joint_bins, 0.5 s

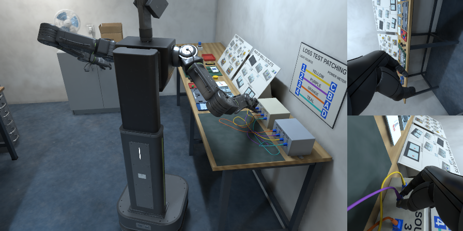R joints 119 146 -138 112 23 -17 -15, 248 -597 55, 20 -65 -73, 98 16 12, 2, tips 10 27 106, 13 46 106, 6 37 56, -8 35 50, -18 34 45. L joints 51 128 -87 137 0 17 13, 312 387 218, 70 18 -69, -25 97 0, 13, tips 12 -22 104, 13 -58 106, 5 -37 62, -8 -34 56, -18 -33 50. Torso joints 762. Base. Camera -1170 -445 836, 83 21 -52, 24 -97 -1

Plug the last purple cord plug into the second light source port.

128 123 128 123 130 130 129 0 128 128 128 128 128 128 128 128 128 128 128 128 128 128 128 128 128 128 128 128 128 128 42 128 128 128 128 128 128 128 128 128 128 128 128 128 128 128 128 128 128 128
